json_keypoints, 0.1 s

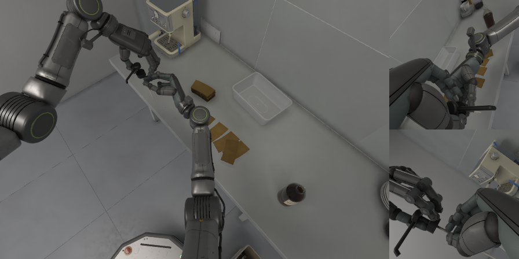R 779 -24 276, 5 100 8, 100 -5 4, 0, tips 18 49 146, 27 66 148, 7 65 148, -12 51 67, -26 50 61. L 780 -19 338, 1 6 -100, -7 100 6, 39, tips 18 -27 148, 28 -85 149, 8 -84 149, -12 -48 79, -25 -46 71. Camera 260 -273 900, 47 7 -88, 9 -100 -3
{"right": {"points": [773.1, -143.9, 266.5, 769.2, -23.9, 275.8, 789.2, -25.0, 276.6], "thumb": [18.1, 49.1, 146.2], "index": [27.3, 65.7, 148.4], "middle": [6.8, 65.5, 147.7], "ring": [-11.8, 51.3, 66.6], "little": [-26.1, 49.6, 60.6]}, "left": {"points": [779.0, -26.7, 457.4, 778.3, 10.1, 339.4, 782.4, -48.8, 335.9], "thumb": [17.8, -27.4, 148.1], "index": [27.8, -84.6, 149.5], "middle": [7.6, -84.3, 149.0], "ring": [-11.8, -47.9, 78.9], "little": [-25.4, -46.4, 70.8]}}

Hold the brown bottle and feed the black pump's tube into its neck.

{"right": {"points": [773.3, -143.6, 267.9, 769.4, -23.6, 277.4, 789.3, -24.7, 278.3], "thumb": [19.9, 63.4, 140.7], "index": [26.0, 58.0, 145.4], "middle": [6.8, 58.8, 144.7], "ring": [-12.0, 50.8, 66.6], "little": [-25.5, 49.3, 60.8]}, "left": {"points": [779.0, -26.0, 454.9, 778.0, 11.9, 337.0, 782.3, -49.4, 333.3], "thumb": [17.8, -25.0, 148.0], "index": [28.0, -85.0, 149.7], "middle": [7.6, -84.5, 149.5], "ring": [-11.8, -47.9, 79.2], "little": [-25.1, -46.4, 71.3]}}
